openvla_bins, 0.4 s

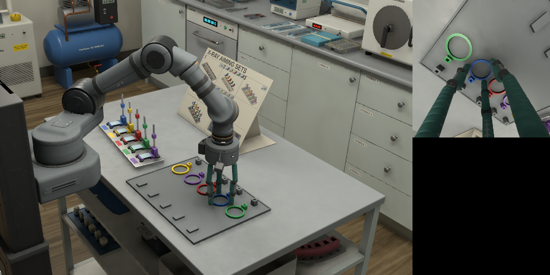R 44 184 1641, -2 88 47, -81 27 -53, 57. Base. Camera 951, 2 -88 -47

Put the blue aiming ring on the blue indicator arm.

127 118 123 128 128 128 99 128 128 128
